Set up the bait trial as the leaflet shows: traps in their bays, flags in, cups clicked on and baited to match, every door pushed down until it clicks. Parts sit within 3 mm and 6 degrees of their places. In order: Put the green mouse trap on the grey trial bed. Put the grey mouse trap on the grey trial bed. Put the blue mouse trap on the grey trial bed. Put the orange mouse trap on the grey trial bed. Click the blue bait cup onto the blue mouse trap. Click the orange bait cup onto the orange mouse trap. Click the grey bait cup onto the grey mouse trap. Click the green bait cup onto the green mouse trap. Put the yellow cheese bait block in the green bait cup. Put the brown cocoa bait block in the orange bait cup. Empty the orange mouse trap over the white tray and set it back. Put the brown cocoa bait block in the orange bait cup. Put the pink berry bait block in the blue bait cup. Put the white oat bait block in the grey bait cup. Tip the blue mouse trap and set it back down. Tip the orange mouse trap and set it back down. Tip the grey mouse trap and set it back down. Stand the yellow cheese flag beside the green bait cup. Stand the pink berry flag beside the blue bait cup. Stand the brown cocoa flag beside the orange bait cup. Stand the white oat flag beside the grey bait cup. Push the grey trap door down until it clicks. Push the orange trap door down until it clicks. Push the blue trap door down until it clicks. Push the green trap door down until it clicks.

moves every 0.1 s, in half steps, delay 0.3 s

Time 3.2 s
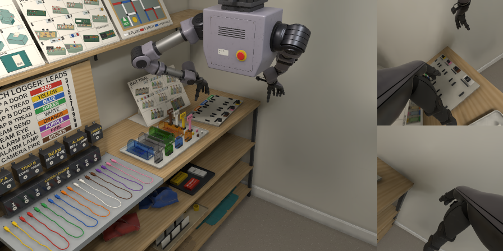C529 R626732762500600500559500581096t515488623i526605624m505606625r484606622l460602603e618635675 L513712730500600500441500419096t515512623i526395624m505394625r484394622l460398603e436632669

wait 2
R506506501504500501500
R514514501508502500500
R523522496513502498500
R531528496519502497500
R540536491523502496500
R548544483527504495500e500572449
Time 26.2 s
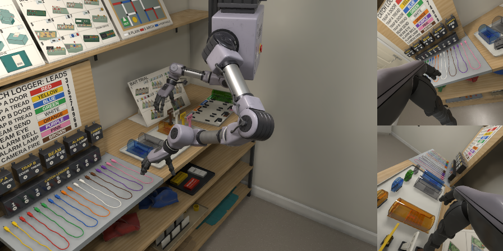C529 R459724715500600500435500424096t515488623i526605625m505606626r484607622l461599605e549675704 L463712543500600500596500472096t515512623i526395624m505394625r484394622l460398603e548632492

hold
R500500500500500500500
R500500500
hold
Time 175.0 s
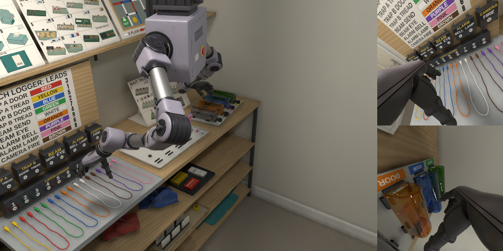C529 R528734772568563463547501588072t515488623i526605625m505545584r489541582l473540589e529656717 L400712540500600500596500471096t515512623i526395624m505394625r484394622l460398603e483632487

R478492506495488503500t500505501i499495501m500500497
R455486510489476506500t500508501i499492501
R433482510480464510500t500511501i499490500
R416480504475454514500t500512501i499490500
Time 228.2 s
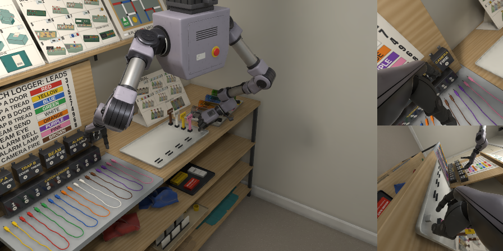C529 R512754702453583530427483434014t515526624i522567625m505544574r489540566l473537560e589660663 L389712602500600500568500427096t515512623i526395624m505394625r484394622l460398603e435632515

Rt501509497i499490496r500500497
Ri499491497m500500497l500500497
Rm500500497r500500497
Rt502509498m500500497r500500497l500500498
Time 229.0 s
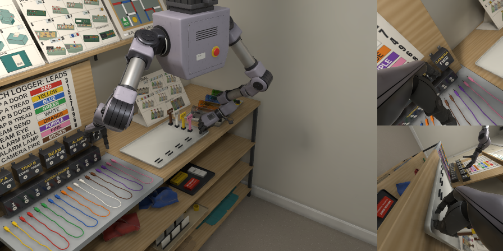C529 R512758702453583530427483434003t514534623i522559625m505544569r489540561l473537556e586663663 L389712602500600500568500427096t515512623i526395624m505394625r484394622l460398603e435632515

R503430507495510495500
R506422513488520490500t503509497m500500497r500501498l500501498
R506440520482528486500
R507468526481534482500
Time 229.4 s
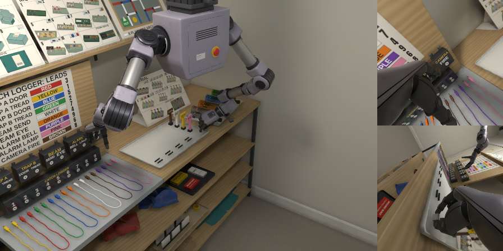C529 R512754702453583530427482434003t514534624i522559625m505544566r489540558l473538554e590660663 L389712602500600500568500427096t515512623i526395624m505394625r484394622l460398603e435632515

R507484528481540480500m500501499r500502499l500501499
R509488528482544478500
R511490529482548476500
R511490529484550475500
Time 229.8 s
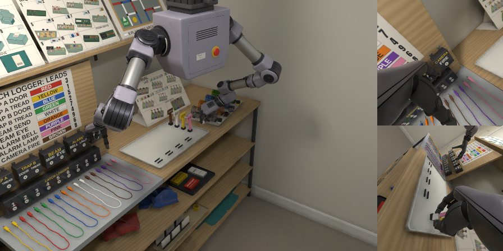C529 R514742706467590527415484450003t515534623i522559625m505544563r488541556l473539552e597653663 L389712602500600500568500427096t515512623i526395624m505394625r484394622l460398603e435632515

R509490526486554475500
R511492529486556475500
R511492529489558473500
R510492531491560474500
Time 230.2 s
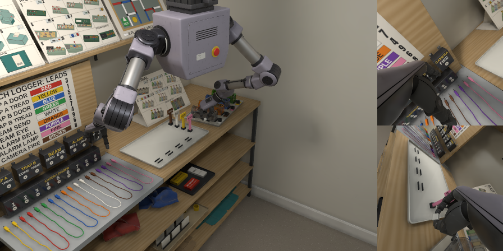C529 R517740712491597522402495482003t515534623i522559625m505545563r488543556l472540551e595655658 L389712602500600500568500427096t515512623i526395624m505394625r484394622l460398603e435632515

R509494528495564475500
R511494529497566475500
R511494529499568475500
R512492531503568476500
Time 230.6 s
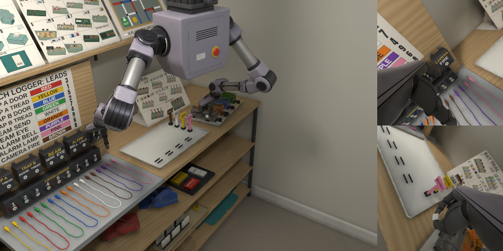C529 R520738717515598511403512522003t515534623i522559625m505545563r488543556l472540551e587660652 L389712602500600500568500427096t515512623i526395624m505394625r484394622l460398603e435632515

R513492529506568479500
R513494527508570479500
R513494529510572480500
R513494529512572480500
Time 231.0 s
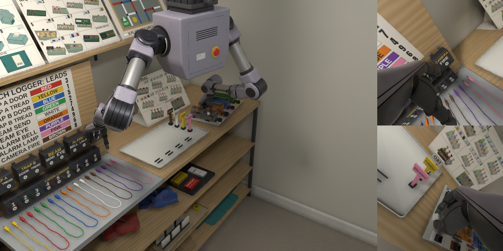C529 R523736723532595498427526563003t515534623i522559625m505545563r488543556l472540551e575668647 L389712602500600500568500427096t515512623i526395624m505394625r484394622l460398603e435632515

R515492527516570483500
R515492527519570485500
R515492527523570486500
R515492527527568487500
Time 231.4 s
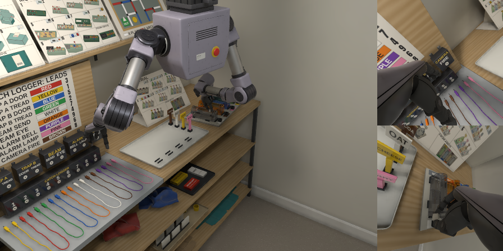C529 R527734729541590484477527594003t515534623i522559625m505545563r488543556l472540551e559675649 L389712602500600500568500427096t515512623i526395624m505394625r484394622l460398603e435632515

R516494525529566487500
R516494523531566490500
R516500523532562492500
R514512521532552494500
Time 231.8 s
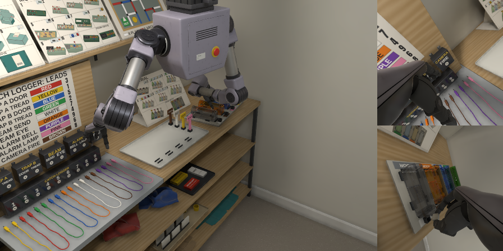C529 R530732734539590480520513597003t515534623i522559625m505545563r488543556l472540551e553678654 L389712602500600500568500427096t515512623i526395624m505394625r484394622l460398603e435632515

R510526514521534496500
R503534505511516498500
R500526500
hold
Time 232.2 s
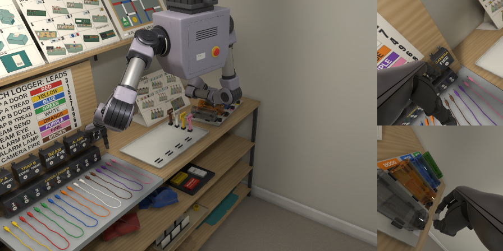C529 R533733739536592484560490580003t515534623i522559625m505545563r488543556l472540551e547680660 L389712602500600500568500427096t515512623i526395624m505394625r484394622l460398603e435632515

R500502500
hold
hold
hold
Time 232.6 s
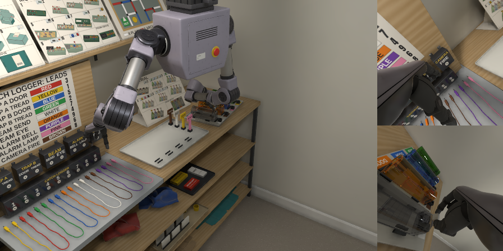C529 R533737740536592486565486574003t515534623i522559625m505545563r488543556l472540551e545680662 L389712602500600500568500427096t515512623i526395624m505394625r484394622l460398603e435632515

hold
R502504498500502498500
R503510496500504498500
R505510497
R505508497
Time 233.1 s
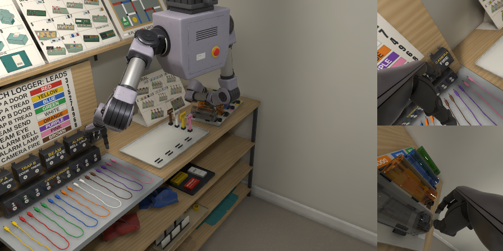C529 R533737740536592486565486575003t515534623i522559625m505545563r488543556l472540551e545680662 L389712602500600500568500427096t515512623i526395624m505394625r484394622l460398603e435632515

R505506497
R500506498498500498500
R498504502495500493500
R495504503492500486500
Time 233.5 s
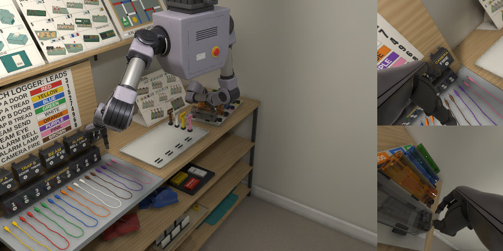C529 R534739739536592486566485573003t515534623i522559625m505545563r488543556l472540551e545680662 L389712602500600500568500427096t515512623i526395624m505394625r484394622l460398603e435632515

R495502503491500484500
R496502501491500484500
R498502502491500484500
R496502501491500484500
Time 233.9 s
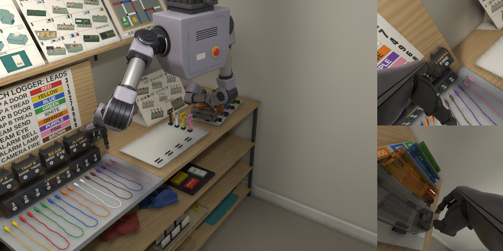C529 R534740739542589482565484574003t515534623i522559625m505545563r488543556l472540551e543680663 L389712602500600500568500427096t515512623i526395624m505394625r484394622l460398603e435632515

hold
R498500502499500496500
hold
hold
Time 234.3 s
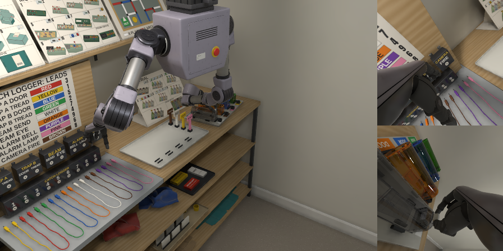C529 R534740739552582477563481575003t515534623i522559625m505545563r488543556l472540551e537681667 L389712602500600500568500427096t515512623i526395624m505394625r484394622l460398603e435632515

hold
hold
hold
R500502500
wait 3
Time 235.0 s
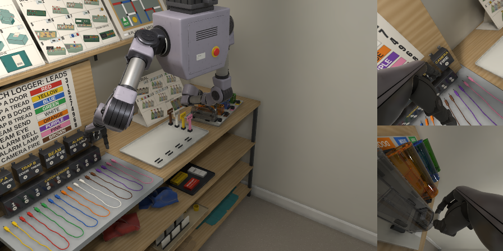C529 R534740739552582477563481575003t515534623i522559625m505545563r488543556l472540551e537681668 L389712602500600500568500427096t515512623i526395624m505394625r484394622l460398603e435632515

Rt501505499i499495499
Rt500499500i500499500
Ri500501500
Rt500499500
Ri500501500
